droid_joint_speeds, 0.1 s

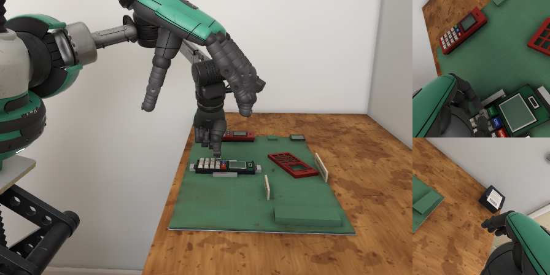R joints 5 121 33 119 102 -65 47, 496 -249 255, 0 0 -100, 100 0 0, 96, tips 15 -12 123, 21 106 124, 4 106 125, -13 107 122, -28 104 102. L joints 121 37 -113 104 91 -96 156, 506 158 26, 1 -25 -97, 4 -97 25, 2, tips 18 -34 106, 18 -57 108, 6 -44 67, -10 -42 60, -21 -40 54. Torso joints 152. Base. Camera 540 -726 365, -6 95 -31, 100 7 0

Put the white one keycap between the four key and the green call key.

[0.00, 0.00, 0.00, 0.00, 0.00, 0.00, 0.00, 0.00, 0.000, 0.000, 0.000, 0.000, 0.000, 0.000, 0.000, 0.000, 0.000, 0.000, 0.000, 0.000, 0.000, 0.000, 0.000, -0.04, -0.02, -0.01, -0.02, -0.03, 0.02, 0.01, 1.00, 0.000, 0.000, 0.000, 0.000, 0.000, 0.000, 0.000, 0.000, 0.000, 0.000, 0.000, 0.000, 0.000, 0.000, 0.000, 0.000, 0.000, 0.000, 0.00]
